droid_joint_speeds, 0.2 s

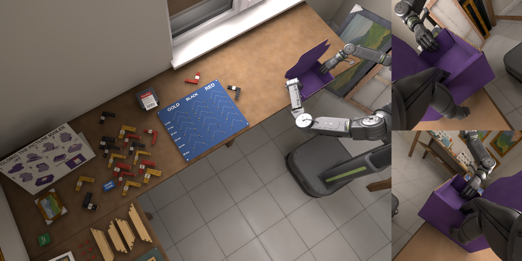R joints 43 30 -57 67 99 -62 -79, 512 -103 804, -1 17 -99, -2 99 17, 19, tips 14 29 102, 19 60 105, 4 61 105, -11 61 103, -23 60 92. L joints 42 33 -61 73 83 -59 -63, 506 137 777, 0 6 -100, -9 99 6, 49, tips 13 -8 104, 18 -70 105, 3 -69 105, -11 -71 102, -23 -73 92. Torso joints 769. Base. Camera 121 1124 2444, 28 -16 -95, -51 -86 -1

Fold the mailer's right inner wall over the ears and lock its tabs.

[0.12, -0.03, -0.24, -0.01, -0.16, 0.08, 0.19, 0.54, -0.003, -0.055, 0.010, -0.002, 0.034, -0.002, -0.002, 0.032, -0.002, 0.000, 0.027, -0.005, 0.000, 0.034, -0.005, 0.00, 0.00, 0.00, 0.00, 0.00, 0.00, 0.00, 0.37, 0.000, 0.000, 0.000, 0.000, 0.000, 0.000, 0.000, 0.000, 0.000, 0.000, 0.000, 0.000, 0.000, 0.000, 0.000, -0.001, 0.000, 0.000, 0.00]
